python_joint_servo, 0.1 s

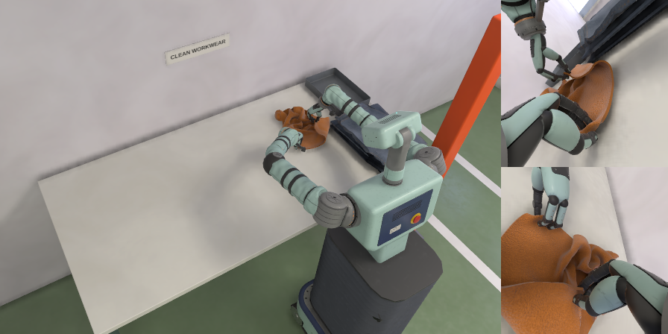R joints 74 22 -17 43 70 -92 -9, 696 -180 58, -3 -25 -97, 66 72 -21, 0, tips 14 36 103, 18 48 105, 3 45 104. L joints 90 30 -93 64 108 -28 -1, 625 -30 12, 7 -11 -99, -55 82 -13, 11, tips 13 -29 103, 18 -52 104, 4 -55 104. Torso joints 210. Base. Camera -548 949 1554, 57 -35 -75, -50 -87 3
right.servo_j([1.289, 0.389, -0.291, 0.754, 1.230, -1.613, -0.156])
right.gripper.move(0.000)
right.move_thumb(0.014, 0.036, 0.103)
right.move_index(0.018, 0.048, 0.105)
right.move_middle(0.003, 0.045, 0.104)
left.servo_j([1.577, 0.519, -1.616, 1.121, 1.880, -0.491, -0.017])
left.gripper.move(0.011)
left.move_thumb(0.013, -0.029, 0.103)
left.move_index(0.018, -0.052, 0.104)
left.move_middle(0.004, -0.055, 0.104)
torso.move(0.210)
base.move(0.000, 0.000, 0.000)

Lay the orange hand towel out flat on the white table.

right.servo_j([1.290, 0.389, -0.291, 0.753, 1.230, -1.613, -0.157])
right.move_thumb(0.015, 0.049, 0.097)
right.move_index(0.017, 0.036, 0.100)
right.move_middle(0.004, 0.042, 0.103)
left.servo_j([1.571, 0.530, -1.617, 1.137, 1.865, -0.470, -0.016])
left.gripper.move(0.007)
left.move_thumb(0.013, -0.032, 0.103)
left.move_index(0.018, -0.051, 0.104)
left.move_middle(0.004, -0.052, 0.104)
